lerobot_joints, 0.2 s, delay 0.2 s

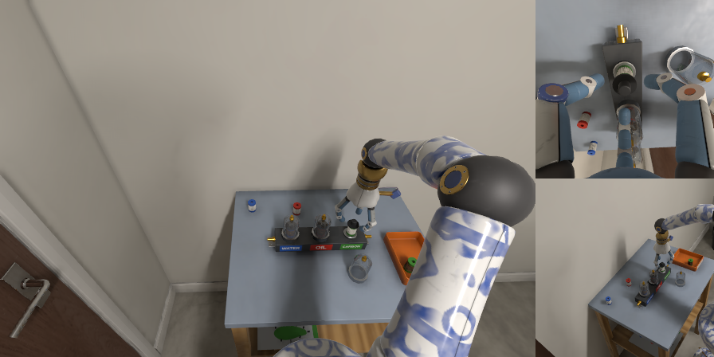R joints 40 39 34 91 -24 58 -143, 545 -142 123, 0 0 -100, -82 58 1, 58, tips 0 -38 146, 31 18 147, -32 18 146. Torso joints 577. Base. Camera 25 148 749, 76 -2 -66, -3 -100 0
{"j1.pos": 39.8, "j2.pos": 39.1, "j3.pos": 34.0, "j4.pos": 90.7, "j5.pos": -24.3, "j6.pos": 57.9, "j7.pos": -143.4, "grip.pos": 41, "thumb_x.pos": 0.0, "thumb_y.pos": -38.2, "thumb_z.pos": 146.4, "index_x.pos": 31.2, "index_y.pos": 18.5, "index_z.pos": 146.5, "middle_x.pos": -31.8, "middle_y.pos": 18.2, "middle_z.pos": 146.2, "t1.pos": 576.5, "forward.pos": 0.0, "left.pos": 0.0, "turn_left.pos": 0.0}

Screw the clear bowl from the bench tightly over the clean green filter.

{"j1.pos": 44.9, "j2.pos": 31.4, "j3.pos": 35.5, "j4.pos": 100.9, "j5.pos": -21.5, "j6.pos": 54.8, "j7.pos": -143.7, "grip.pos": 44, "thumb_x.pos": 0.0, "thumb_y.pos": -39.4, "thumb_z.pos": 146.5, "index_x.pos": 34.0, "index_y.pos": 19.5, "index_z.pos": 146.5, "middle_x.pos": -33.5, "middle_y.pos": 19.1, "middle_z.pos": 146.5, "t1.pos": 576.5, "forward.pos": 0.0, "left.pos": 0.0, "turn_left.pos": 0.0}
